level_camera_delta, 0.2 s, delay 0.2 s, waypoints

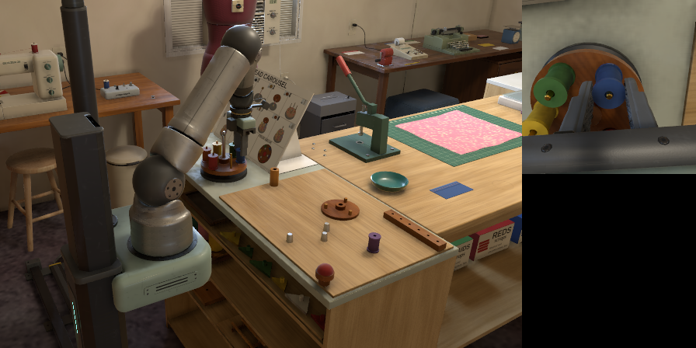R -47 699 1617, 0 100 0, 52 0 -85, 30. Base. Camera 786, 1 44 90, 100 -3 0

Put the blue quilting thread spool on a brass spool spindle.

R500502500500500500470 B500500500
